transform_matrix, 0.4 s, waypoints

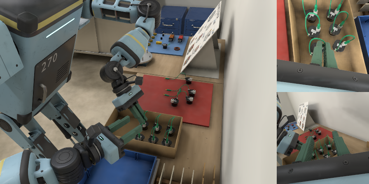R 460 -191 180, 50 87 -1, 87 -50 0, 43. L 445 -43 64, 61 -22 -76, -33 -94 1, 6. Base. Camera 644 -654 667, -26 76 -60, 95 30 -4
right matrix: -0.001 0.866 0.500 0.460 0.008 -0.500 0.866 -0.191 1.000 0.005 -0.006 0.180; gripper: 0.043
left matrix: 0.722 -0.331 0.607 0.445 -0.249 -0.944 -0.218 -0.043 0.645 0.006 -0.764 0.064; gripper: 0.006
base: 0.000 0.000 0.000

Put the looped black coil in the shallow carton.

right matrix: -0.013 0.870 0.492 0.461 0.014 -0.492 0.870 -0.192 1.000 0.018 -0.006 0.180
left matrix: 0.722 -0.331 0.608 0.445 -0.249 -0.944 -0.218 -0.043 0.646 0.006 -0.763 0.054; gripper: 0.016
base: -0.001 0.001 0.000
